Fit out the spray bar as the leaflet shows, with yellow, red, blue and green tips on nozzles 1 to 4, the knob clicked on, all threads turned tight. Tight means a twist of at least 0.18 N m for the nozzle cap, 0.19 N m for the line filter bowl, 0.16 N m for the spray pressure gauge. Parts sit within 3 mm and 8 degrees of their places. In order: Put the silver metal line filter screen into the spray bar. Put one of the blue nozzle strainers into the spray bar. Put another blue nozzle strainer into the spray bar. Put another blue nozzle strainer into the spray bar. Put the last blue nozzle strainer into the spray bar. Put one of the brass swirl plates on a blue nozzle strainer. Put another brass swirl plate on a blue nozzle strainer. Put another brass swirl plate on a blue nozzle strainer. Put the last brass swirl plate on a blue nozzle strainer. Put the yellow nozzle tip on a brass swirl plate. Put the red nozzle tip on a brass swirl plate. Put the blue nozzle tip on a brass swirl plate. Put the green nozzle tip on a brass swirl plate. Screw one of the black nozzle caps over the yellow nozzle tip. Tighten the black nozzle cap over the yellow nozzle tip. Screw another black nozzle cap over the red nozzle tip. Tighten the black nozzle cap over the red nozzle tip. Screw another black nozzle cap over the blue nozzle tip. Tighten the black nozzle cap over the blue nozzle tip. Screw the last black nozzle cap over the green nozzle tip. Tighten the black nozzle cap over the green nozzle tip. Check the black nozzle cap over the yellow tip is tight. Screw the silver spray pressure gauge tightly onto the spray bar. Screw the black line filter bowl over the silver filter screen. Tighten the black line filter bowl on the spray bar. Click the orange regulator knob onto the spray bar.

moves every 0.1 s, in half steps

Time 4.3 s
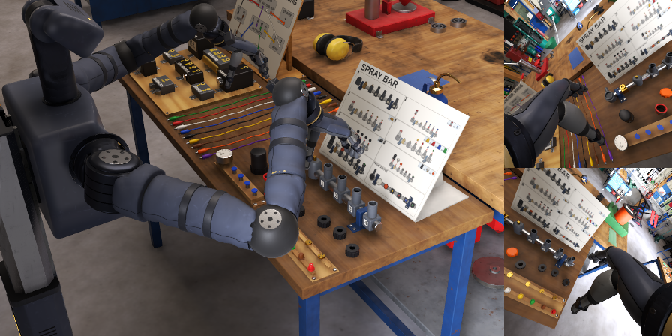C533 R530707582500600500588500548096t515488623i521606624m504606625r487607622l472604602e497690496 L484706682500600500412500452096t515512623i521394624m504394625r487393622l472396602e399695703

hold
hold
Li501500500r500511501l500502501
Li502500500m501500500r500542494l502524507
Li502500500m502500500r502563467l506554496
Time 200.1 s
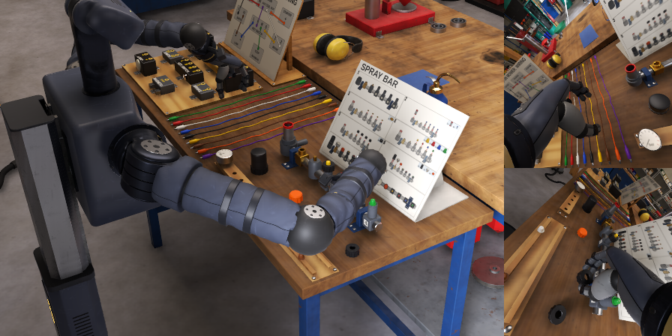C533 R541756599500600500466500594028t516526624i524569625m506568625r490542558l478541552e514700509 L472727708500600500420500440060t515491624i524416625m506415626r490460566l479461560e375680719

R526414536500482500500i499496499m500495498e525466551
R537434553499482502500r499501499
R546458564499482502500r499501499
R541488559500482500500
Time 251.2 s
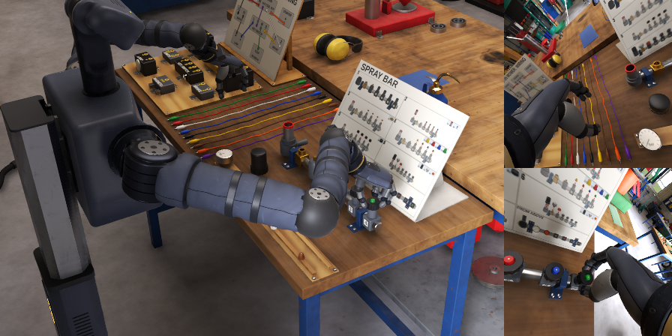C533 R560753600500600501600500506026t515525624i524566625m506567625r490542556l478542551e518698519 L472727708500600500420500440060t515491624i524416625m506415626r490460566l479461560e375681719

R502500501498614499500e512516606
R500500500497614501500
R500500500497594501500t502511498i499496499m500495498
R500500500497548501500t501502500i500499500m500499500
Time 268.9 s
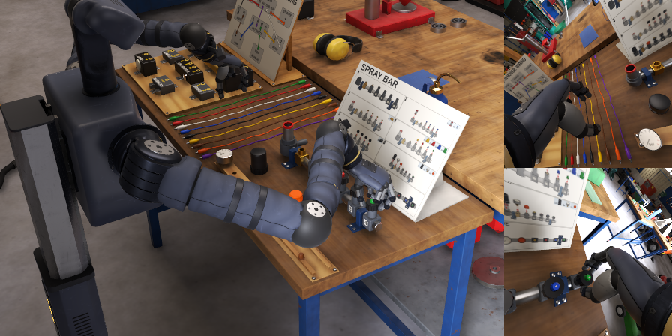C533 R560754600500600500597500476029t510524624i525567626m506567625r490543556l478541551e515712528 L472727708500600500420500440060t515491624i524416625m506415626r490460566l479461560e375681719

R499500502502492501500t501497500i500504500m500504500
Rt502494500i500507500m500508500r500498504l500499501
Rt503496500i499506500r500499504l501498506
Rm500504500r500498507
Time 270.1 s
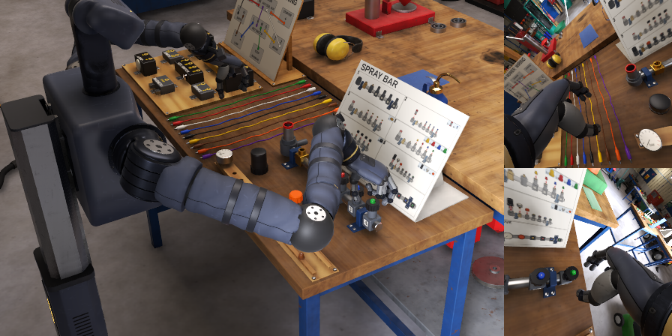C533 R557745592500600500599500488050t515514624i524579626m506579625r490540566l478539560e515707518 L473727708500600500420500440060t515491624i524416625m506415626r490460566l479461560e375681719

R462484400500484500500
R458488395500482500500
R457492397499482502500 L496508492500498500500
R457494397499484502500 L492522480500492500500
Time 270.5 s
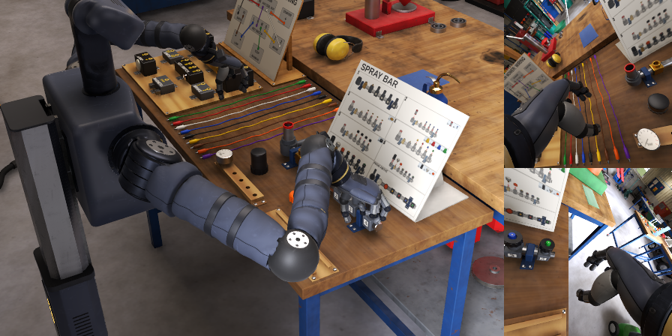C533 R548743569500600500600500500050t515514624i524579626m506579625r490540566l478539560e506703493 L472728707500600500421500439060t515491624i524416625m506415626r490460566l479461560e375681719

R457496397499484502500 L489542464500490500500
R458498395499484502500 L484560448500488500500
R458498395500484500500 L480572440500488500500
R458498395500484500500 L479574438500488500500
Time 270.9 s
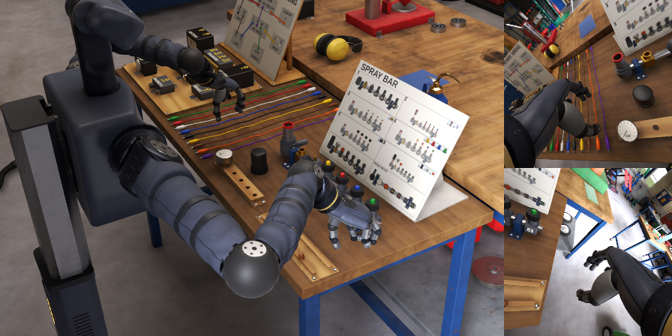C533 R540743549500600500599500511050t515514624i524579626m506579625r490540566l478539560e487689470 L469739697500600500426500433060t515491624i524416625m506415626r490460566l479461560e379684720

R457500397500484500500 L479576438500488500500
R459502397501484503500e381404446 L482576441500488500500
R460504395501482503500 L485566452500492500500
R461508398500482500500 L488550466e530518498
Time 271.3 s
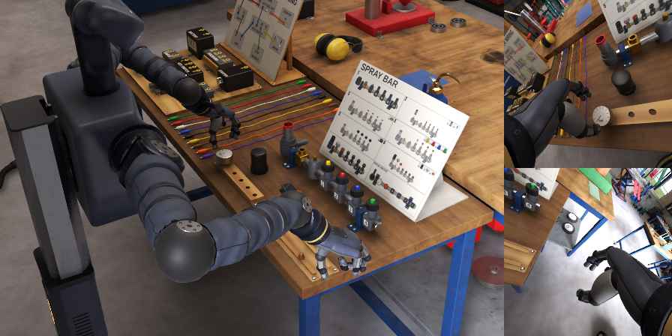C533 R530744524500600500597500525050t515514624i524579626m506579625r490540566l478539560e463669459 L465756684501600500432500427060t515491624i524416625m506415626r490460566l479461560e388691720

R463512411500488500500 L492532480e520510496
R472516433 L498514493
R485514459
hold
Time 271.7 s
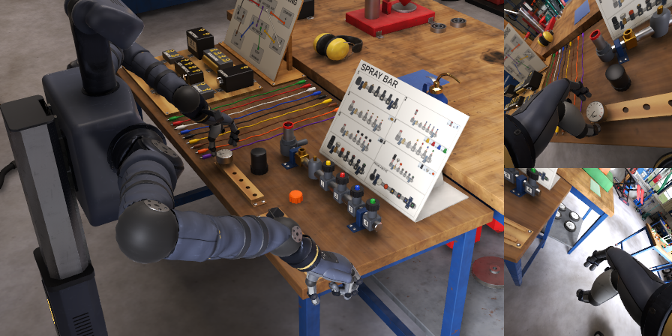C533 R525746512500600500596500529050t515514624i524579626m506579625r490540566l478539560e450658458 L464759682501600500432500427060t515491624i524416625m506415626r490460566l479461560e390692719

R501502496
hold
hold
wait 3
R499502502
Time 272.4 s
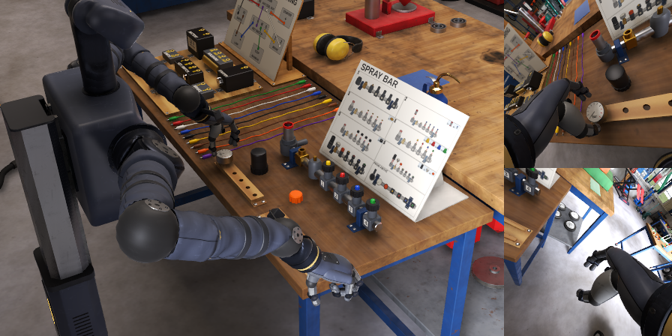C533 R526746511500600500596500529050t515514624i524579626m506579625r490540566l478539560e450658458 L465759683500600500432500427060t515491624i524416625m506415626r490460566l479461560e390692720

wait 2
R500500500
hold
R501500504500498500500t500503500i500497500m500497500
R504498527500486500500t500507500r500500499
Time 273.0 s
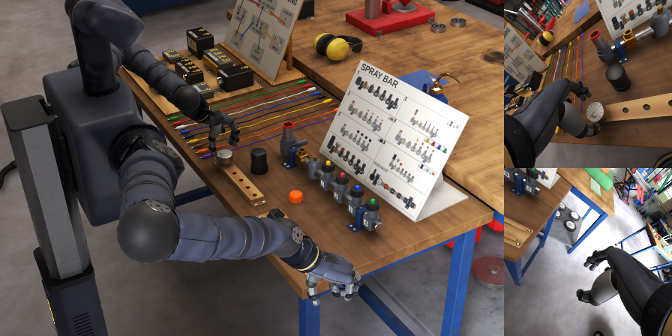C533 R526747512500600500596500529049t515515624i524579626m506579625r490540566l478539560e450658458 L465759683500600500432500427060t515491624i524416625m506415626r490460566l479461560e390692719

R505496554500476500500t500502500r499500500
R507494583500472500500t500507499i500496499m500497499r500500499l501500499
R509494603500470500500t500499500i500499500m500499500r500500501l501500500
R512494612500470500500i500501500m500501500
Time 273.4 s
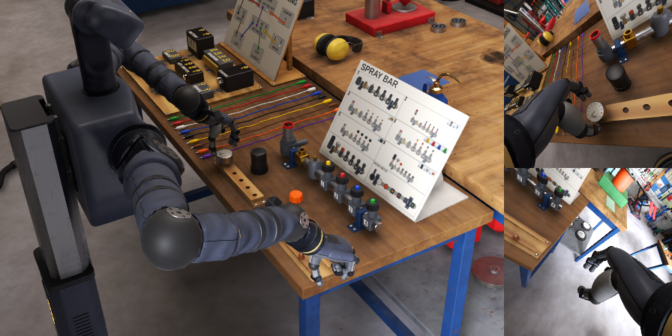C533 R527746528500600500588500548039t515521624i524575625m506575625r490540566l479539559e460664459 L464759683501600500432500427060t515491624i524416625m506415626r490460566l479461560e390692719

R512494614500470500500
R510492613500470500500m500501500
R510492611500470500500
R510494611503472499500
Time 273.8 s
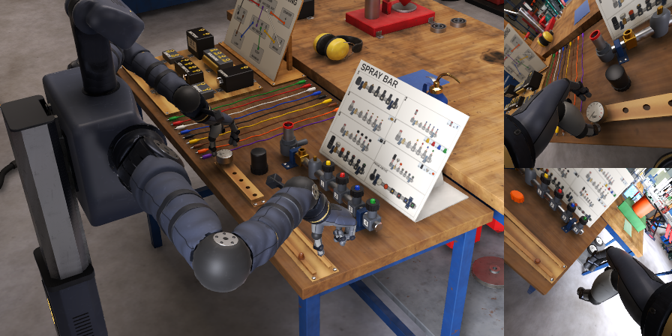C533 R529744553500600499575501566043t515518624i524576625m506577625r490540566l479539560e479681464 L465759682500600500432500427060t515491624i524416625m506415626r490460566l479461560e390692720

R510494613503472499500
R512494614501470498500e583578573
R510496613500470500500e580564582
R510496611500470500500
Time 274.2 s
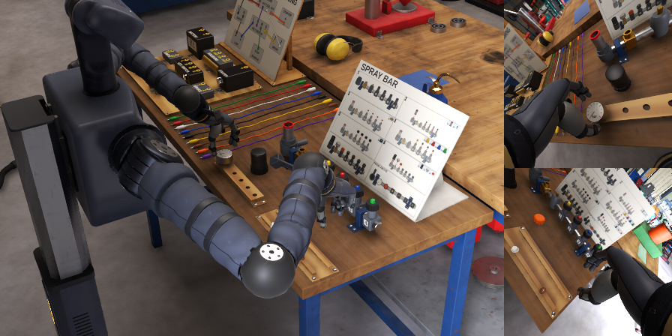C533 R531743577500600500559500581044t515518624i524576625m506577625r490540566l479539560e496698480 L465759682500600500432500427060t515491624i524416625m506415626r490460566l479461560e390692719

R510496611500470500500
R510498613501472498500
R508498613501472498500
R508500611500470500500
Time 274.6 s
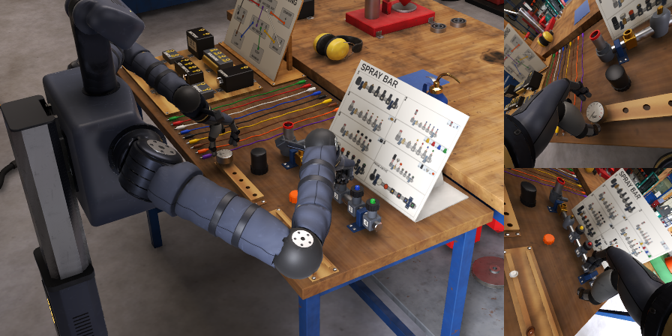C533 R533743599500600500542500591044t515518624i524576625m506577625r490540566l479539560e509707502 L465759682500600500432500427060t515491624i524416625m506415626r490460566l479461560e390692720

R510500611502470501500
R510502611503472499500
R510504611501472498500e524500610
R510508611501472498500e517496611
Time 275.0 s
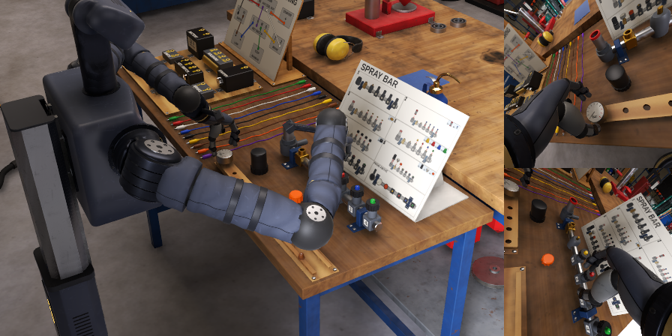C533 R535743626500600499518501598044t515518624i524576625m506577625r490540566l479539560e516709526 L465759683500600500432500427060t515491624i524416625m506415626r490460566l479461560e390692719

R510512607503472499500
R507520583502482501500
R505524554
R504518525
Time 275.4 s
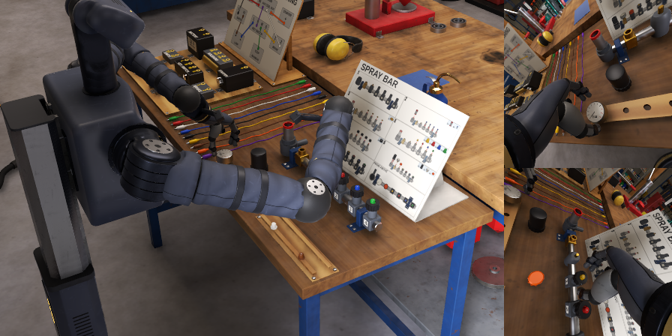C533 R537747645499600499504501600044t515518624i524576625m506577625r490540566l479539560e516710545 L465759683500600500432500427060t515491624i524416625m506415626r490460566l479461560e390692719

R502506505
R501500498501502498500
hold
hold
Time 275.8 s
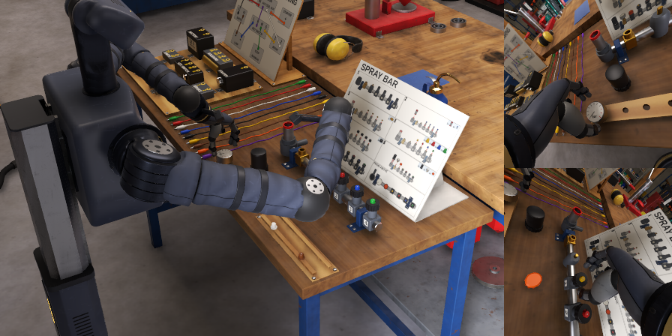C533 R537748645500600500505500600044t515518624i524576625m506577625r490540566l479539560e516710546 L465759682500600500432500427060t515491624i524416625m506415626r490460566l479461560e390692720

R502510501
R502522501
R500528500
R501526498
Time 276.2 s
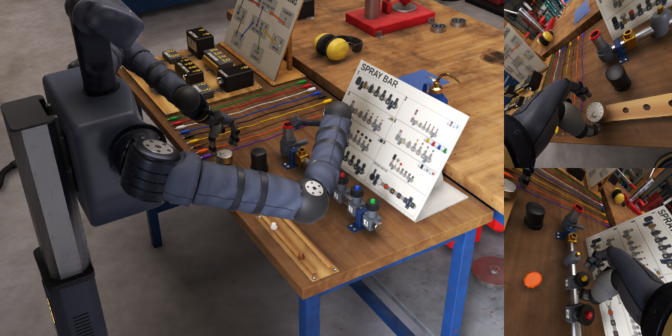C533 R537752646500600500505500600044t515518624i524576625m506577625r490540566l479539560e515712546 L465759683500600500432500427060t515491624i524416625m506415626r490460566l479461560e390692720

R501516498
hold
hold
Rt500504500i500496500m500496500
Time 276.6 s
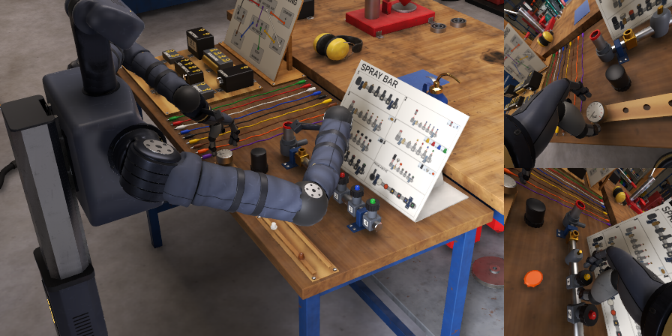C533 R537754645500600500505500600043t515518624i524576625m506577625r490540566l479539560e515713546 L465759683500600500432500427060t515491624i524416625m506415626r490460566l479461560e390692720

Ri500495500
Rt500504500i500495500m500496500
Rt500504500i500495500m500496500
Ri500495500m500496500
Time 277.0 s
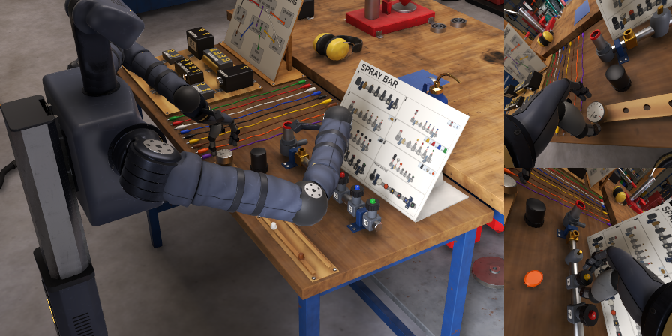C533 R537754645500600500505500600032t515523624i524569625m506571625r490540566l479539560e515713546 L465759683500600500432500427060t515491624i524416625m506415626r490460566l479461560e390692720

Rt500503500i500495500m500496500
Rt500499500i499500500m500496500
Rm500496500
R500500500t500504499i500496499m500499499r500500499
Rt501515497i500491498m500495498r500500497l500500498
Rt502519496i499490498m500492497
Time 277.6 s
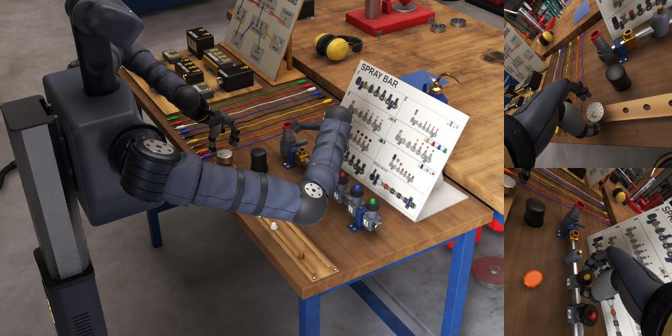C533 R537754645500600500505500600027t515525624i524567625m506567625r490540565l479539558e515713546 L465759683500600500432500427060t515491624i524416625m506415626r490460566l479461560e390692720

Rr500500497l501500497
Ri498490498r500500497
Rr500500497l501500498
Rr500500497l500500498
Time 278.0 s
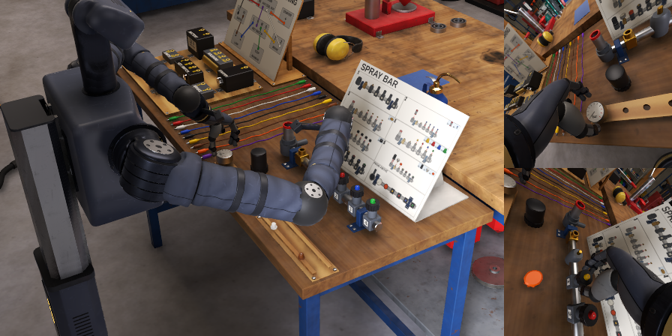C533 R537754645500600500505500600027t515525624i524567626m506567625r490540561l479539555e515713546 L465759683500600500432500427060t515491624i524416625m506415626r490460566l479461560e390692720

Ri499490497r500500497l500500498
hold
R500500500500502500500r500501497l500501498
R500500500502514501500
R500500500502526501500
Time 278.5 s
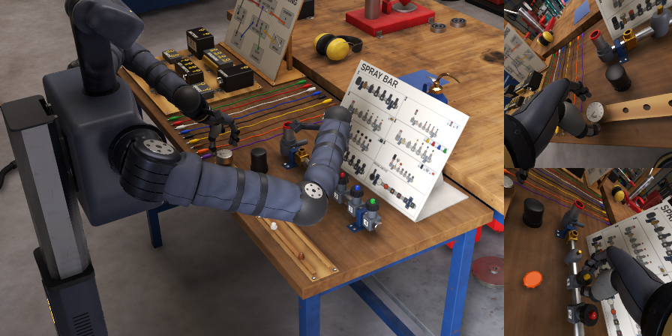C533 R537754645500600500510500600027t514525624i524567625m506567625r491541558l479540553e515713545 L465759683500600500432500427060t515491624i524416625m506415626r490460566l479461560e390692719

R500500500500532500500t503518495r499501499l500501499
R500500500500532500500t504519495i498490497m499492497
R500500500501534498500t506521494i498489497m499491497r500501499l500501499
R502500501501534498500t507524492i498488496m500490496r500502499
